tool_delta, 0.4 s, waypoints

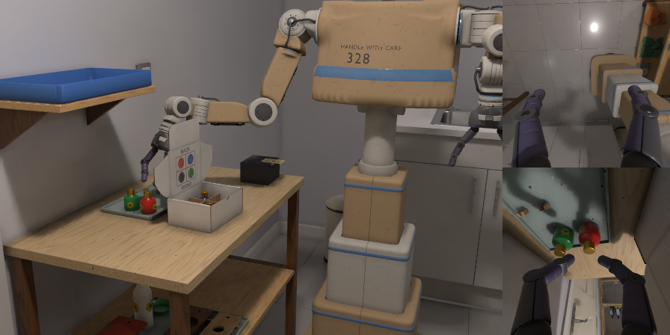R -302 470 1534, -34 87 -36, 75 2 -66, 36, tips 0 -26 146, 0 26 147. L 588 357 1300, 0 100 0, -93 0 37, 126, tips 0 75 146, 0 -74 147. Base. Camera 574, 0 27 96, 100 0 0

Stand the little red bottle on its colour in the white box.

R493505506497499499501t500499500i500500500 L500500500 B500500500
